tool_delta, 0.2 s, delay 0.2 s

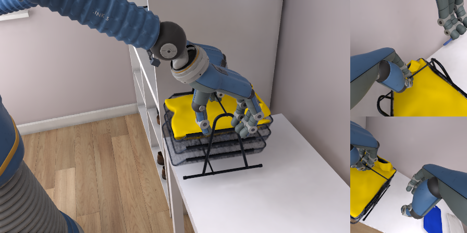R 96 567 743, -1 100 0, 97 1 25, 61, tips 27 31 198, 37 118 199, 7 118 199, -22 118 194. L 97 624 989, 21 98 3, -98 21 -6, 0, tips 27 -68 196, 37 -85 200, 7 -79 198, -22 -82 193. Camera 920, -3 58 81, 100 6 0

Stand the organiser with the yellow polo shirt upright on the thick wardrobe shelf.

R500500501500500500499t500500500i500500500m500500500r500500500 L500497492500500500500t503476490i499518493m500505497r500502499
